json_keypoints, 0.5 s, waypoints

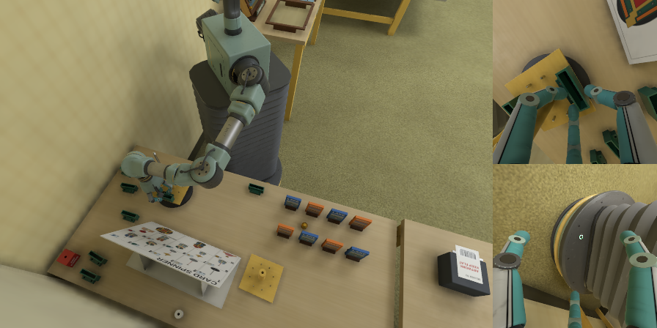R -78 -314 407, -12 48 -87, 42 82 39, 142, tips 0 -82 147, 71 41 147, -71 41 147. L 512 273 810, -12 8 -99, 72 69 -3, 29, tips 0 25 147, 17 -13 145, -18 -13 145. Base. Camera 388 877 1820, -23 -48 -85, -90 44 -1
{"right": {"points": [-63.0, -370.9, 511.5, -111.9, -379.8, 375.5, -43.3, -247.2, 438.7], "thumb": [0.0, -81.8, 146.7], "index": [70.7, 40.8, 146.7], "middle": [-70.7, 40.8, 146.7]}, "left": {"points": [525.9, 263.5, 929.2, 529.6, 290.3, 809.7, 494.0, 256.0, 811.2], "thumb": [0.0, 25.5, 146.8], "index": [16.6, -12.5, 144.7], "middle": [-17.9, -12.7, 145.0]}, "base": [0.0, 0.0, 0.000]}

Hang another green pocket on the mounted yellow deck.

{"right": {"points": [-63.0, -371.2, 511.3, -112.0, -380.0, 375.3, -43.4, -247.5, 438.6], "middle": [-70.7, 40.8, 146.8]}, "left": {"points": [507.9, 282.2, 931.1, 523.6, 299.3, 810.3, 485.1, 261.8, 812.0], "thumb": [0.0, 25.7, 146.8], "index": [21.1, -13.6, 145.7], "middle": [-21.2, -12.9, 146.1]}, "base": [0.1, 0.2, 0.000]}
